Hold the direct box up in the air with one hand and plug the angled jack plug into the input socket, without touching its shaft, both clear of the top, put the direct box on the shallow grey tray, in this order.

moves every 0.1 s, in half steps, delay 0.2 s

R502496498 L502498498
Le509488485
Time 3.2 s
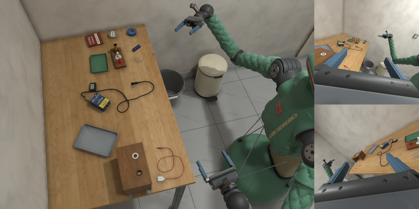C559 R542793546431507427436543564110e655890583 L563786354462507592592497539110e647883266

Le528464460
Le541448444
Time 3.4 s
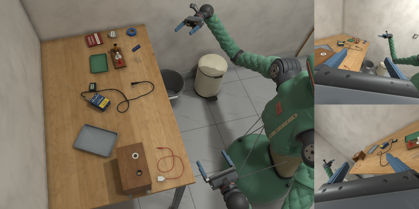C559 R542793546432507427436543564110e655889583 L562786354462507592592497539110e647883266

L504498498e545440439
L504498498e541440446
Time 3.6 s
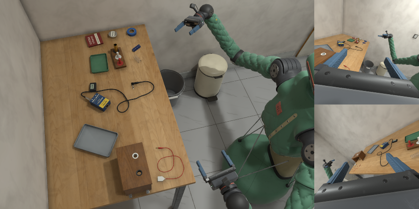C559 R542793546432507427436543564110e655889583 L562785354461507592592497539110e650880262

Le539438450
Le537436454
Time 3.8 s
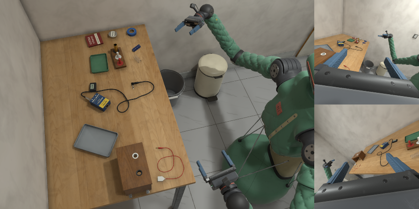C559 R542793546431507427436543564110e655889583 L563786354462507592592497539110e655873255

Le536434456
Le532436460
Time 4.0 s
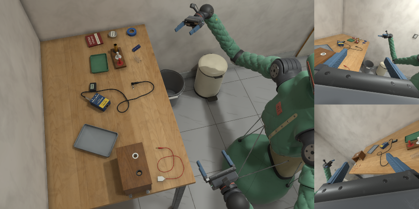C559 R542793546431507427436543564110e655889583 L563786354462507592592497539110e659867250

Le528436466
Le526436468
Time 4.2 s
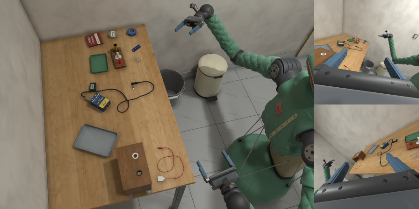C559 R542793546432507427436543564110e655889583 L563786354462507592592497539110e663859245

Le524440473
L502498500e521444477
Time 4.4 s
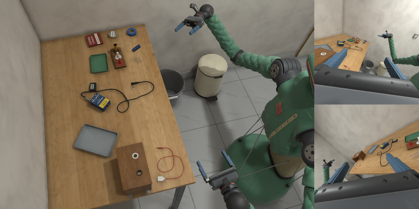C559 R542793546432507427436543564110e655889583 L563785354462507592592497539110e667852241

Le519442479
Le517446481
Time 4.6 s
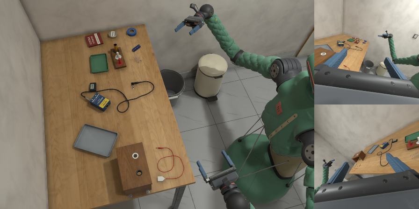C559 R542793546432507427436543564110e655890583 L563786354461507592592497539110e670845237

Le515450483
Le511454487
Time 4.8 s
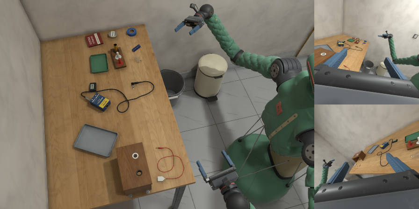C559 R542793546431507427436543564110e655889583 L563786354461507592592497539110e673839235

Le509458489
Le508458492
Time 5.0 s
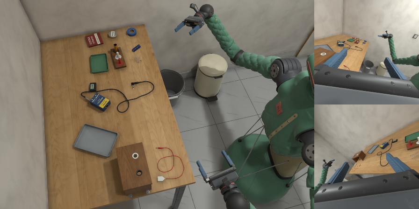C559 R542793546431507427436543564110e655889583 L563786354461507592592497539110e675833233

Le508462492
Le506466494
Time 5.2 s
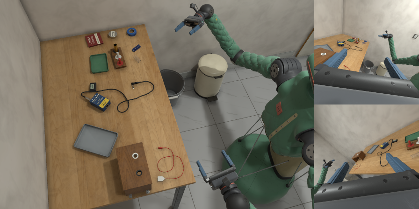C559 R542793546431507427436543564110e655889583 L563786354461507592592497539110e677827232

Le502470496
Le506472494
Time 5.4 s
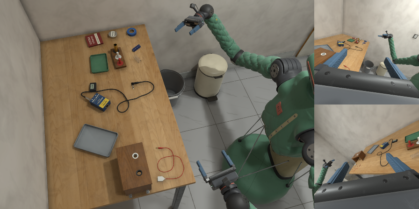C559 R542793546431507427436543564110e655889583 L563786354461507592592497539110e678823230

Le502476496
Le500474498
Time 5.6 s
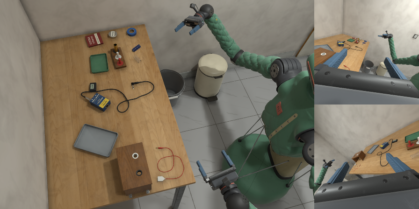C559 R542793546431507427436543564110e655889583 L563786354461507592592497539110e679819230

Le500474498
hold
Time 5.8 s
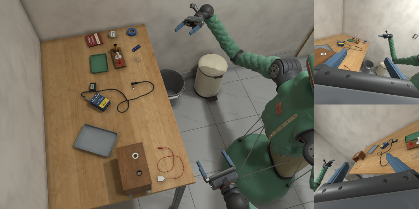C559 R542793546431507427436543564110e654890583 L563786354461507592592497539110e680816229

Le500482498
hold
